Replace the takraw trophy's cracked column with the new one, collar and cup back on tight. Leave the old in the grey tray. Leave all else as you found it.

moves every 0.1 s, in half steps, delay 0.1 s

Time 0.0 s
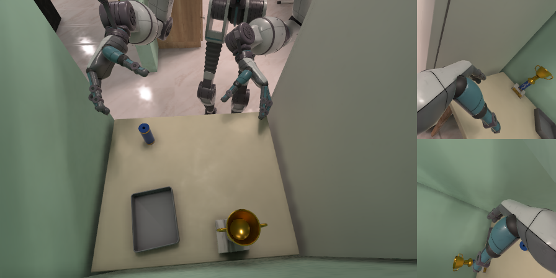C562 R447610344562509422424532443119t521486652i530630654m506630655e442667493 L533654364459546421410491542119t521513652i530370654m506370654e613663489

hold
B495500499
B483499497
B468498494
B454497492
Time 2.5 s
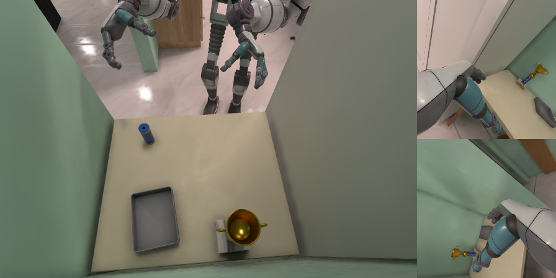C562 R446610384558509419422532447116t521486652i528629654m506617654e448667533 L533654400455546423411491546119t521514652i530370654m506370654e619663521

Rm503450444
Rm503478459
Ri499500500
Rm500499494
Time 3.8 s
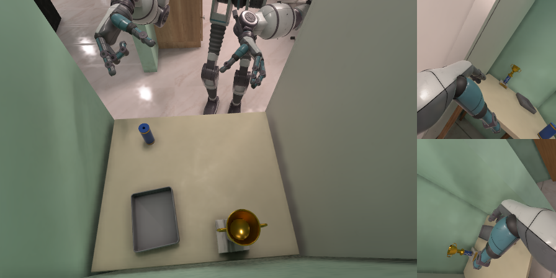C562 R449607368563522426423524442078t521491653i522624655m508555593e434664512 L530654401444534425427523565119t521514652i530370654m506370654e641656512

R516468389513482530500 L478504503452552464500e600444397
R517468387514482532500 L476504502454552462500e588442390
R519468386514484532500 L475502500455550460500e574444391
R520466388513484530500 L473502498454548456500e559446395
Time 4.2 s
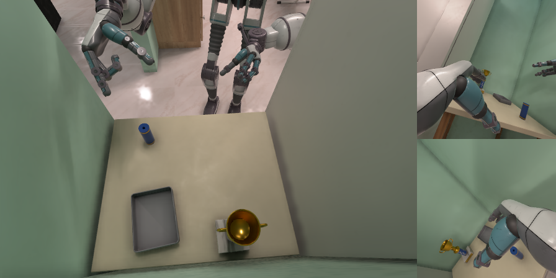C562 R452601345565542437427514434076t522493653i522623655m508555593e419652482 L524654402428528437463561570119t521514652i530370654m506370654e660646493

R522470389515482529500 L471504499454544454500e547448400
R527470390513482530500 L468502497454542454500
R537478392514482532500 L468502496453540452500
R551486397514482532500 L468502494452536448500
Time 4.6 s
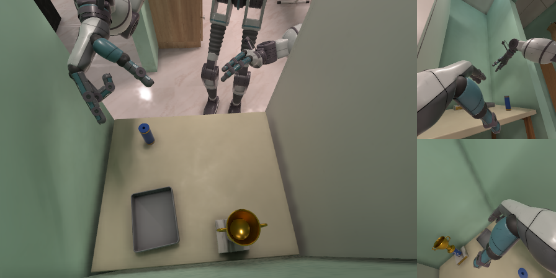C562 R457596323561562450433506426076t522493653i522623655m508555593e414636454 L518655403421534449506587550119t521514652i530370654m506370654e670636474

R565492404514482532500 L467502492450532448500
R575502411514482532500 L468504494450528448500
R586510421514482532500e545432408 L467504490451524450500
R591516428512482532500 L470504487451522452500
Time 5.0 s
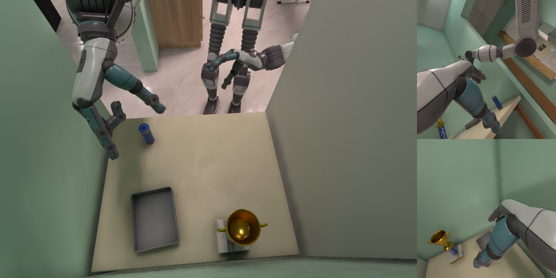C562 R469595303551579465443500418076t522493653i522623655m508555593e421620432 L511656401425546451546588512119t521514652i530370654m506370654e671631461

R596520431512482532500 L473502484452518456500
R601522432513482530500 L474502480453512458500
R601522434513482530500 L478504477457508461500
R602522436512482530500 L483504471462502464500
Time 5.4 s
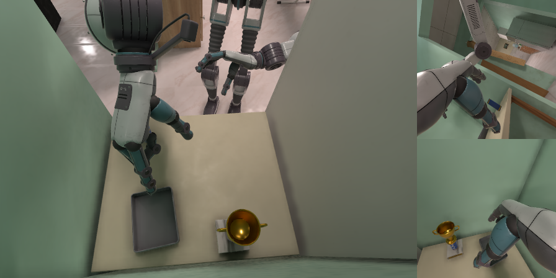C562 R487600289535591480455498411076t522493653i522623655m508555593e433607415 L506658398435550442571567478119t521514652i530370654m506370654e667635458

R602522436512482530500e593428436 L488502466467496467500
R602524438512482530500e603424440 L492502461471492468500
R598522439511484528500e611420448 L497502455476486469500e424570558
R593524444511484526500e606408455 L500500451480480470500e409572564
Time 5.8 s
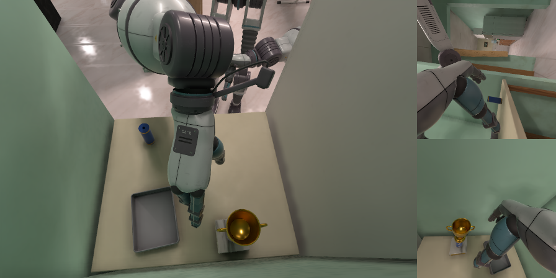C562 R506605276517598493468498405076t522493653i522623655m508555593e453592401 L503659390448548429585540465119t521514652i530370654m506370654e656647465

R577520454507486521500e590410465 L502498450487474470500e395574565
R555510466504490516500e573428478 L504494450489468472500e385568559
R531508482e543464489 L506496451494464475500e374566558
R513504493499498502500 L506494449497462478500
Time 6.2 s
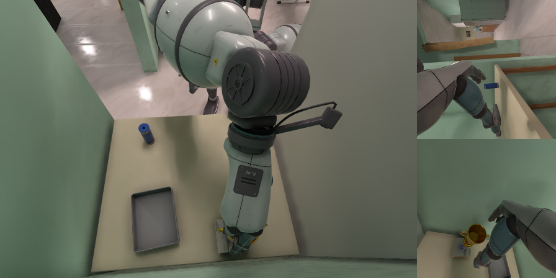C562 R521609267501600501477501403076t522493653i522623655m508555593e473574393 L505658378471547417596517477119t521514652i530370654m506370654e637661477

L506494451499460480500
L506492457502460481500
L504494474501472487500
L500496492501488496500
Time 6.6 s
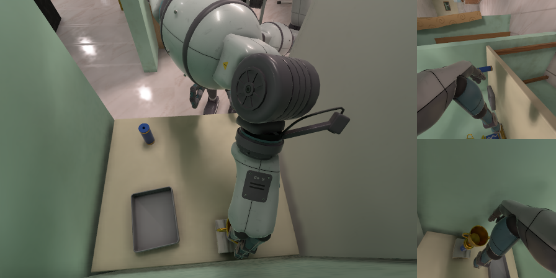C562 R522609266500600500478500403076t522493653i522623655m508555593e475572393 L508657368502548412600502503119t521514652i530370654m506370654e611671485

R502500501
hold
R500502498t500503500i500498500
R498512492500498500500t500506500i500495500e504490499
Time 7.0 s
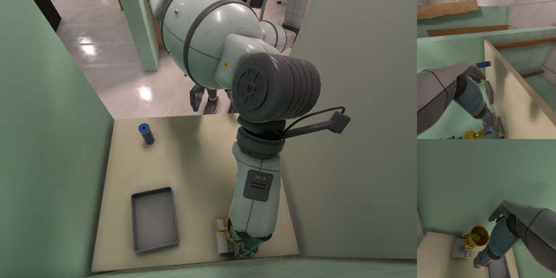C562 R522609266500600500478500402076t522493653i522623655m508555593e474572393 L509657367507549413600500508119t521514652i530370654m506370654e605672486

R501520487500494500500t500509500i500493500e505484497
R502530483500494500500t500510500i500491500e508484498
R502538485500494500500t499510500i499490500e510490498
R501538487t499511500i499490500e506494501
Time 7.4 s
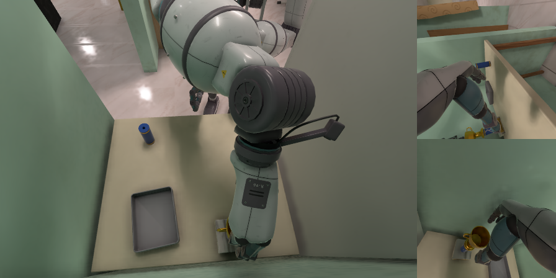C562 R522613264500600500481500402062t522502653i522615655m508555593e476570393 L508657367507549413600500508119t521514652i530370654m506370654e605672486

R500534492500496498500t500511500i500490500e502496500
R499530496t500511500i500490500e498500500
R500524500t500509500i500490500e494500499
R500520500t501509500i501493500m500500498e496500501
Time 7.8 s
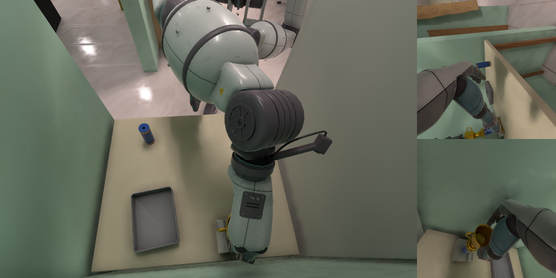C562 R522620262500600500483500401045t521513653i521602655m508555593e477569392 L508657367507549413600500508119t521514652i530370654m506370654e605672486

R500516498t502519498i503482498m500499496e498500500
Rt503528496i504473496
R502508500m500500496
R502508500t503532494i503470494m500500496
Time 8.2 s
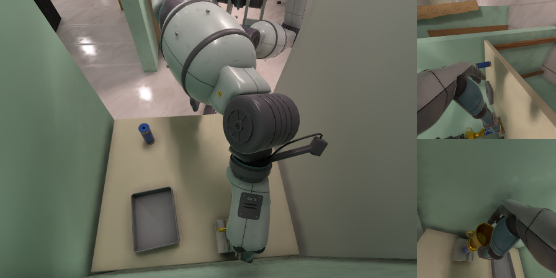C562 R522622262500600500483500401041t521516653i522600655m508554590e476568392 L508657367507549413600500508119t521514652i530370654m506370654e605672486

R502506500m500500496
R503490505i504470495m500500496e485490499
R506474517500502500500m500500496e467484500
R512472542 L500498498
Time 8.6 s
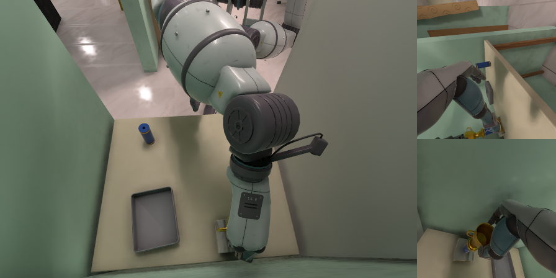C562 R522622262500600500483500401040t521517653i521600655m508554584e475568392 L508657367507549413600500508119t521514652i530370654m506370654e605672486

R515474570498502500500m500500497
R518484588500502500500
R519490592502502500500m500501498e428512516
R520492590502502500500e436506516
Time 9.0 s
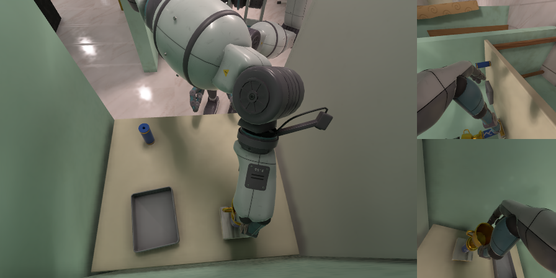C562 R525620275500600499482499402040t521517653i522600655m509554580e460570394 L508657366507549413600500508119t521514652i530370654m506370654e605672485

R516492591502502500500e440506517
R506492593502504500500e442510516
R498488593e441508519
R488490592504502499500e439508521
